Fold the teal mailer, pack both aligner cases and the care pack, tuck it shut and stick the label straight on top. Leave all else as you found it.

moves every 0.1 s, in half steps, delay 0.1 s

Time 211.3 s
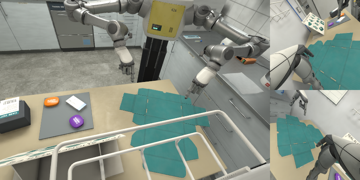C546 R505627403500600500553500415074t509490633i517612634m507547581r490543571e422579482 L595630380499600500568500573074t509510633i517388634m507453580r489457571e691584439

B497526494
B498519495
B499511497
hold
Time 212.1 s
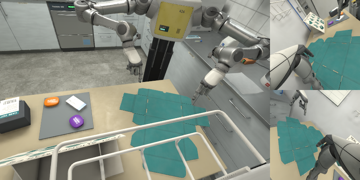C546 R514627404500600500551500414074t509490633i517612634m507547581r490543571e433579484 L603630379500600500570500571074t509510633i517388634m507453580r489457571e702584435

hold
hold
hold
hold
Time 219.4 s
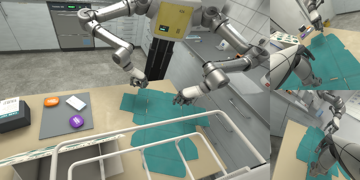C546 R525658408511599492596488473021t515524622i517575624m507547581r490543571e437590480 L585654377500600500600500506045t512491633i516407635m507453580r489456572e685593424

R510544508496478498500t500501501 L482538501500520500500
R506534506t499501500i501493498m500500498r500500499 L489530502
R505524504t500501500i500499500m500500499r499500500 L495522503
R501512502t501502499i500501500m500500501 L499512503
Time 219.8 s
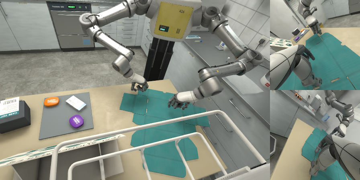C546 R527667409513599491598486486017t516526623i518571623m507547579r490543571e440596477 L582662377500600501600500494046t512492633i516406635m507453581r489457571e678598422

Rm500500501r500500501
L501498502
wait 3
R504498502
hold
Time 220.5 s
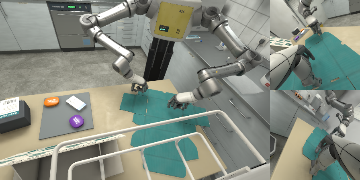C546 R527668409513599491598486486017t516527622i518573623m507547580r489543572e440597477 L582663377500600500600500494046t512492633i516406635m507453581r489457571e678599422

hold
hold
R500496504 L499502505500502500500
L496506509
R499494505 L498520508
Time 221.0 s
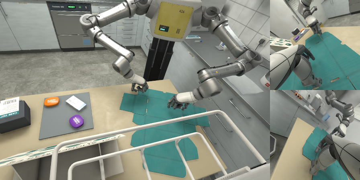C546 R527668409513599491598486486017t516527622i518573623m507547580r489543572e440597477 L581663377500600500600500494046t512492633i516406635m507453581r489457571e678599422

R500494507 L500530504e490512499
L501528502
R500496504 L501518502
L499514503
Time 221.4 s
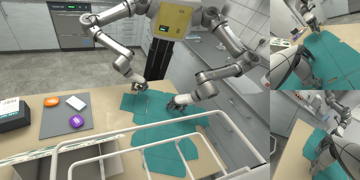C546 R527667410513599491598486486017t516527622i518573623m507547580r489543572e440597478 L581668378500600501600500494046t512492633i516406635m507453581r489457571e677601422

L502518503
Lt500499500
hold
hold
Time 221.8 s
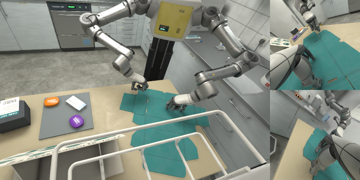C546 R527667410513599491598486486017t516527622i518573623m507547580r489543572e440597478 L581668378500600500600500494046t512493633i516407634m507453581r489457571e676601422

Lt500498500
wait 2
R500500500 Li499499500
hold
Lt500498501
Li500498501
hold
Lt501497501
R502506499 L504520502
R502518499 L504524502t501497500
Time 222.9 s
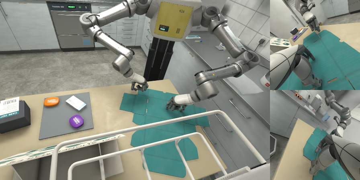C546 R527667410513599491598486486017t516527622i518573623m507547580r489543572e440597478 L581668378500600500600500493046t512493633i516407635m507453581r489457571e676601422

R500524500 L504526502i500497500
R500520500e504504495 L504528502
R500512500e502500496 L502530503
R501504497
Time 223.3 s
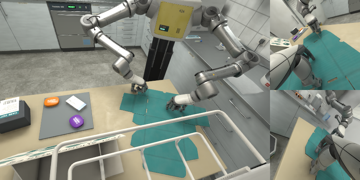C546 R527671410513599491598486486017t516527622i518573623m507547580r489543572e441598478 L581668378499600500600501494046t512492633i516407635m507453581r489457571e676601422

Lt501496500
Rt500500501
Li500496500
R503500498
R511500498t500500501 Li499496500
R517500497 Lt501496500
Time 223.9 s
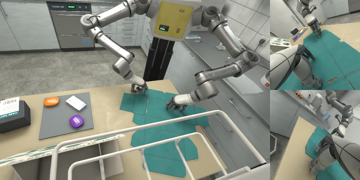C546 R527671410513599491598486486016t516528622i518573623m507547580r489543572e441598477 L581668378500600500600500494046t512492633i516407634m507453581r489457571e676601422

R519500496t500500501 Lt501495500
R519502496
R519502496
R516502495 L501528502
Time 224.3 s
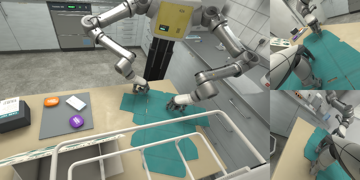C546 R530671410513599491598486486019t515525623i518573623m507547580r489543572e442599476 L581668378500600500600500493046t512492633i516407634m507453581r489457571e676601422

Rt501506500
R507500496t502509500
R505494497t502510499
R507484496t502512499 Lt501495501i499496500
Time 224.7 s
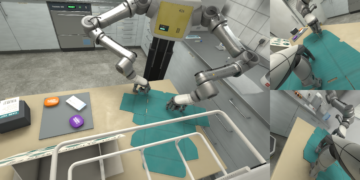C546 R531670410512599491598487485023t515521623i518573623m507547580r489543572e442599475 L581668378500600500600500493046t512492633i516407634m507453581r489457571e676601422

R509474495t502513498
R515464493t503514497 Lt501494501i499495500
R522460494t503515496
R531460493t503516496 Lt501493500
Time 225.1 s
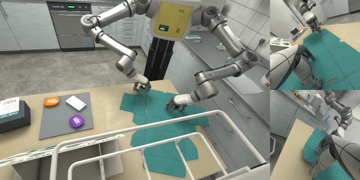C546 R532666409512599491598486485022t515522624i518573623m507547580r489543572e442597475 L581668378500600500600500494047t512493633i516408634m507453581r489457571e676601422

R538462493t503516496
R546468491t503517496
R553476491t503516497 Lt501492500i499493500
R560486492
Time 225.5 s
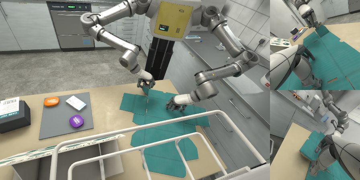C546 R537657408512599490598487485017t516527621i518573623m507547580r489543572e443594471 L581668378500600500600500494047t512493633i516407634m507453581r489457571e676601422

R560490492t501505500
R555498490t500500501
R547516493t500497501e530518473
R543530493t499495502
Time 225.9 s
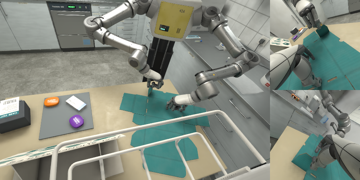C546 R550655406513599491598486486005t518539620i518573623m507547580r489543572e449597464 L581669378500600500600500493046t512491633i517405634m507453581r489457571e676601422

R543538493t499492503 Li499496501
R540544492t498491503 Lt501495501
R536550494t499493502
R526544496t499494501
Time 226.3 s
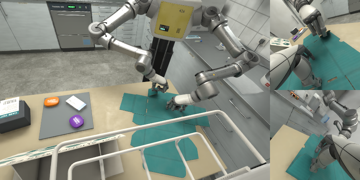C546 R559662405513599491598486486012t517532622i518573623m507547580r489543572e456603460 L581668378499600500600501493046t512491633i516406635m507453581r489457571e676601422

Rt499495500
hold
R497500499 Li499496499
Li498496499
